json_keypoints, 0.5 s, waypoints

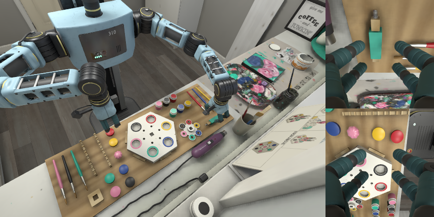R 436 -148 179, 0 0 -100, -100 0 0, 36, tips 19 -26 131, 19 26 131, -19 26 131, -19 -26 131. L 597 312 71, 0 21 -98, -100 0 0, 40, tips 18 28 131, 19 -28 131, -19 -28 131, -19 28 131. Base. Camera 789 -194 720, -44 38 -81, 57 82 7
{"right": {"points": [436.2, -147.5, 299.1, 463.8, -147.7, 179.1, 408.3, -147.5, 179.2], "thumb": [18.6, -25.9, 131.1], "index": [18.6, 25.8, 131.2], "middle": [-18.6, 26.4, 131.1], "ring": [-18.6, -25.7, 131.1]}, "left": {"points": [597.1, 286.4, 188.6, 567.4, 311.7, 71.3, 626.9, 311.6, 71.3], "thumb": [18.4, 27.8, 131.2], "index": [18.6, -27.9, 130.9], "middle": [-18.6, -27.8, 131.0], "ring": [-18.6, 27.9, 130.8]}, "base": [0.0, 0.0, 0.000]}

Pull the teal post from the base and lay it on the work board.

{"right": {"points": [435.4, -146.7, 299.7, 462.9, -147.0, 179.6, 407.6, -146.9, 179.7], "thumb": [18.6, -26.3, 130.9], "index": [18.6, 26.1, 131.6], "middle": [-18.6, 26.4, 130.9], "ring": [-18.6, -26.1, 131.4]}, "left": {"points": [536.4, 296.0, 277.0, 506.4, 296.2, 157.0, 565.8, 296.0, 156.9], "index": [18.6, -28.5, 130.9], "middle": [-18.6, -27.8, 130.9], "ring": [-18.6, 28.2, 130.7]}, "base": [0.0, 0.1, 0.000]}
